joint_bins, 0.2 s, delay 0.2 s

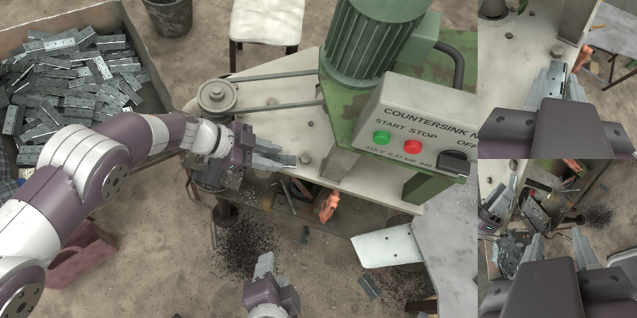R joints -22 18 50 109 0 -40 51, 439 -34 966, 63 26 -73, -29 -80 -53, 46. L joints 8 74 13 58 -89 -52 42, 653 92 919, 45 -74 -50, -84 -54 3, 32. Torso joints 799. Camera 334 -25 1665, 33 22 -92, 56 -83 0

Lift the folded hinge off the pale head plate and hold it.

128 128 128 128 128 128 128 125 127 113 143 143 164 136 106 78 128
